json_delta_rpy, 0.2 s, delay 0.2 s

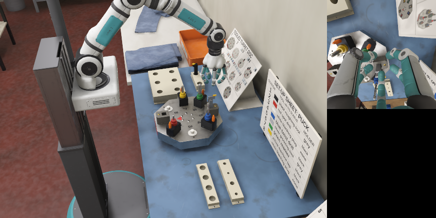R 623 10 230, -3 0 -100, 40 -92 -1, 43, tips 0 -30 146, 28 -9 146, 17 24 146, -17 24 147, -28 -9 147. Base. Camera 245 -1310 1192, 7 77 -64, 99 -15 -6

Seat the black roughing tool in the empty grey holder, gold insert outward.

{"arm": {"position": {"x": 8.4, "y": 56.8, "z": -11.4}, "rotation": {"roll": 0.0, "pitch": -0.2, "yaw": 5.2}, "grip": 0.28}}
